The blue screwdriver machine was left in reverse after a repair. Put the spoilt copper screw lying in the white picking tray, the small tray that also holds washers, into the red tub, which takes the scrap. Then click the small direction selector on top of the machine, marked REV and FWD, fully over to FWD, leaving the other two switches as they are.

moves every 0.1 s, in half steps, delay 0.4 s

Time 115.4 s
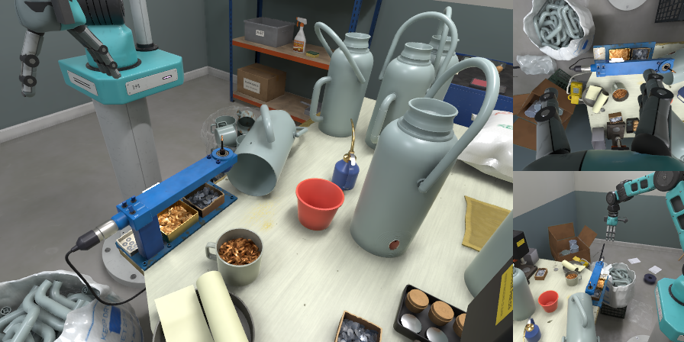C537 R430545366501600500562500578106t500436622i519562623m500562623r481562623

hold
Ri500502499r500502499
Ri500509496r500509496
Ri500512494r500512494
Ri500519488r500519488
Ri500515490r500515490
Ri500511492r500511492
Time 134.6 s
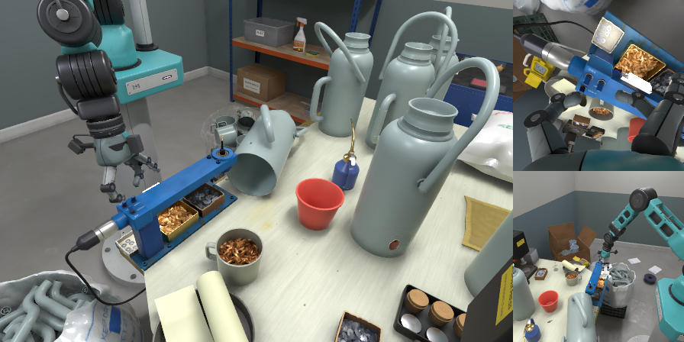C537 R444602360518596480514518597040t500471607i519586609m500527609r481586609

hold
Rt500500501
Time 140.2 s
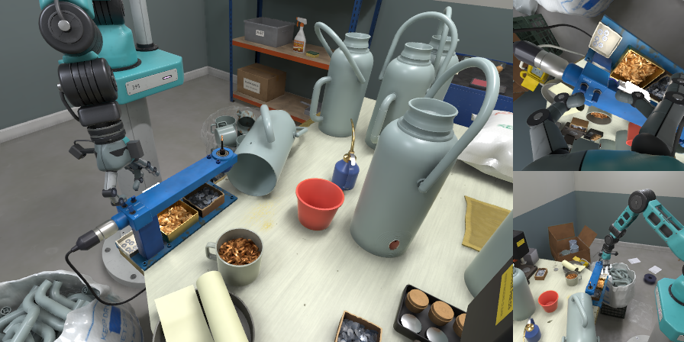C537 R443604361518596480514517598034t500478605i519586609m500527609r481586609

R507434499t500489505
R510424499
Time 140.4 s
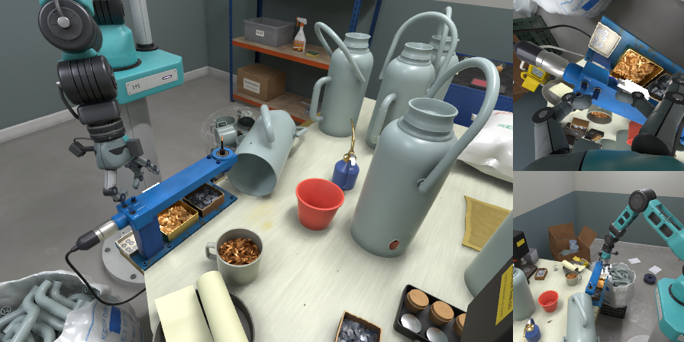C537 R443603361518597481515517598027t500485601i519586609m500527609r481586609

R510420499
R506438500
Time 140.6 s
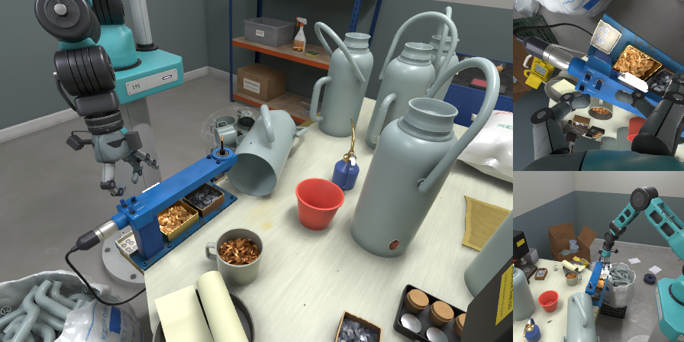C537 R443598361518597481515517597031t500481604i519586609m500527609r481586609

R503474500
hold
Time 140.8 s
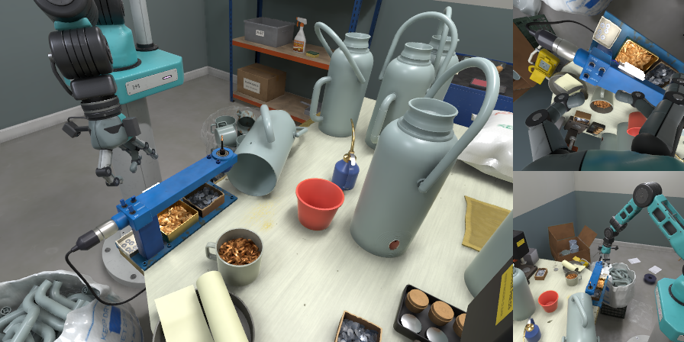C537 R444590361518597481515517597037t500475607i519586609m500527609r481586609

hold
hold
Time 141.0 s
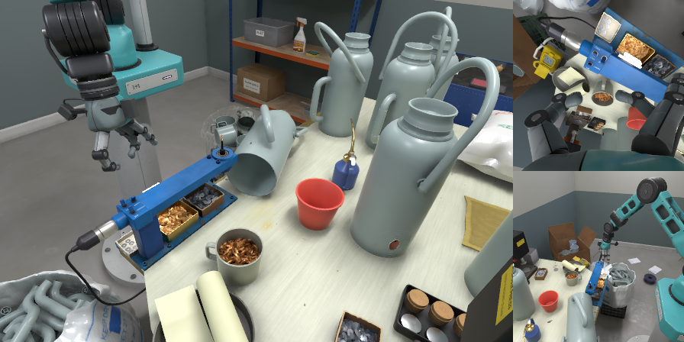C537 R445582361518596481515517597039t500473607i519586609m500527609r481586609

hold
hold
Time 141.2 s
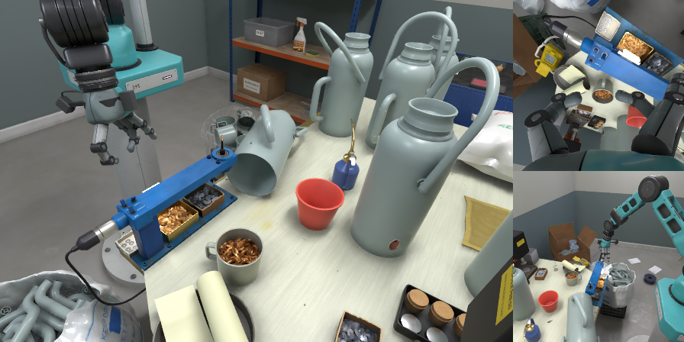C537 R445580361518597481515517597040t500472608i519586609m500527609r481586609

hold
hold
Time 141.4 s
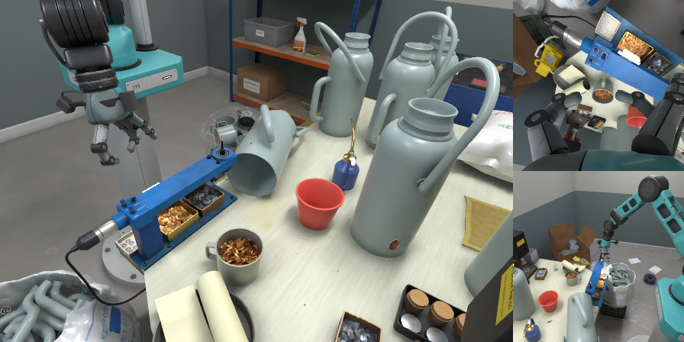C537 R445580361518597481515517597040t500472608i519586609m500527609r481586609

hold
hold
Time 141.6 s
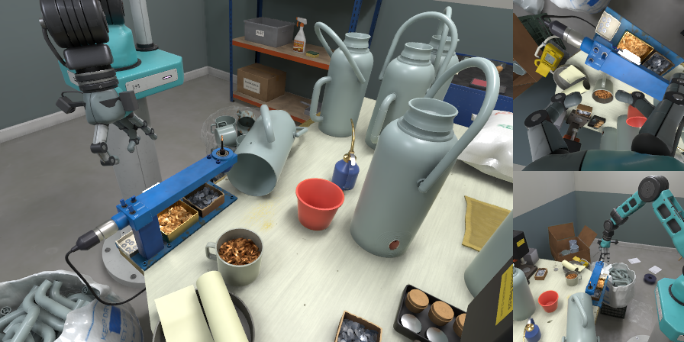C537 R445580361518597481515517597040t500472608i519586609m500527609r481586609

hold
hold
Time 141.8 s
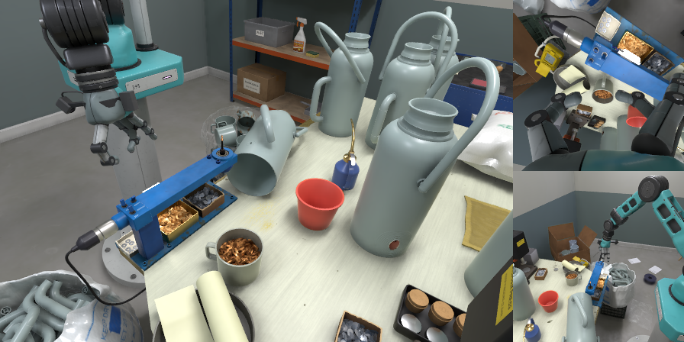C537 R445580361518597481515517597040t500472608i519586609m500527609r481586609

done
